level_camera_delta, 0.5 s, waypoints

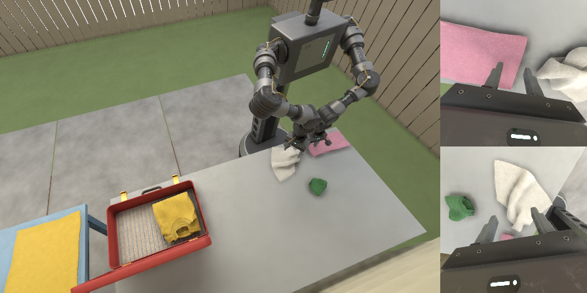R 362 993 648, 0 100 0, -75 0 66, 70. L 526 1110 766, 4 100 1, -97 4 -25, 44. Base. Camera 1146, -2 82 57, 100 3 0

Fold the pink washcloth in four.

R499501501500500500500 L498520500500500500500 B500500501
